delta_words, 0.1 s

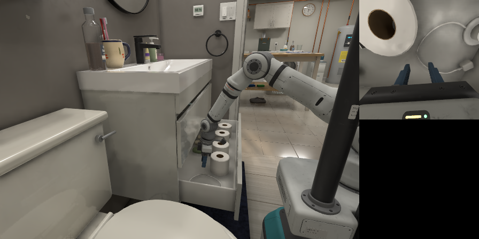R 118 589 901, -11 99 1, -7 0 -100, 45. Camera 969, -1 35 94, 100 2 0

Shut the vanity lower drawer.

R right 21 up 42 near 2 tipnear 1 cw 8 tipright 1 open 36
